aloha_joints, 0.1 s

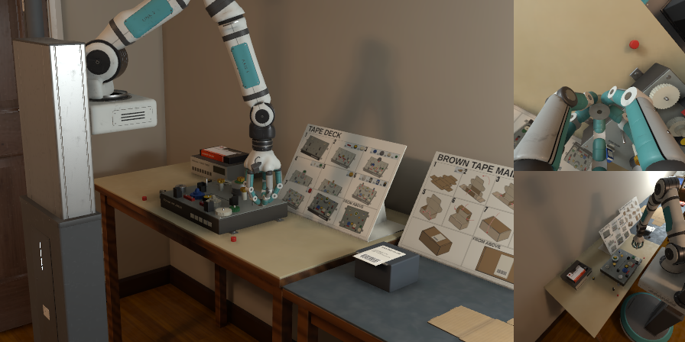R joints 40 45 116 0 19 -115, 402 -286 910, 0 0 -100, 25 97 0, 22, tips 0 -18 147, 17 -6 146, 11 16 146, -12 17 146, -18 -5 146. Torso joints 843. Base. Camera -733 -1685 1484, 60 75 -26, 78 -62 0
[0.698, 0.785, 2.029, -0.001, 0.324, -2.013, 0.14, 0.000, -0.018, 0.147, 0.017, -0.006, 0.146, 0.011, 0.016, 0.146, -0.012, 0.017, 0.146, -0.018, -0.005, 0.146, 0.843, 0.000, 0.000, 0.000]

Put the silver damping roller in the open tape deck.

[0.667, 0.738, 2.070, 0.001, 0.333, -1.983, 0.05, 0.000, -0.008, 0.141, 0.004, -0.001, 0.139, 0.003, 0.004, 0.139, -0.003, 0.005, 0.139, -0.005, -0.002, 0.139, 0.843, 0.000, 0.000, 0.000]
